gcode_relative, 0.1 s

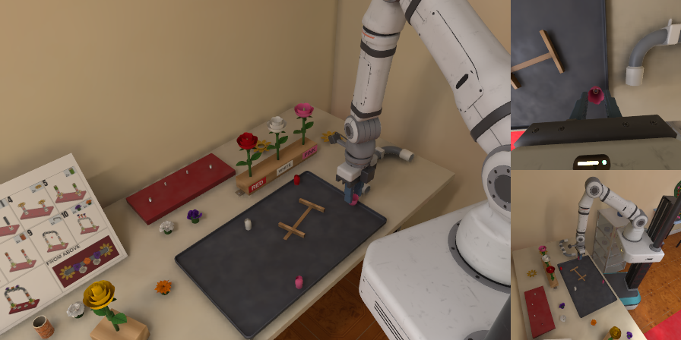R 481 -3 775, 1 0 -100, 34 -94 0, 29. Base. Camera -202 500 1553, 73 -24 -63, -36 -93 -6

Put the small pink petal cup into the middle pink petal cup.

G91 G1 X12.2 Y0.5 Z18.9 A0.0 B0.0 C0.0 S29.0
